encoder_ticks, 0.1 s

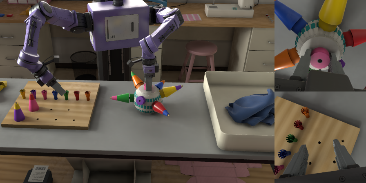R joints 135 41 9 64 24 -101 88, 543 -406 150, -8 52 -85, 97 24 5, 56. L joints 107 0 68 51 85 103 -89, 604 2 133, 0 0 -100, 98 -22 0, 40. Torso joints 626. Base. Camera 1866 -440 940, -81 25 -53, 29 96 0
3582,2519,2147,2777,2322,902,3052,56,3267,2053,2823,2623,3013,3215,1036,40,626,0,0,2048

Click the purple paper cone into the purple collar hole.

3631,2511,2094,2767,2210,925,2993,56,3266,2053,2824,2620,3019,3218,947,32,626,0,0,2048
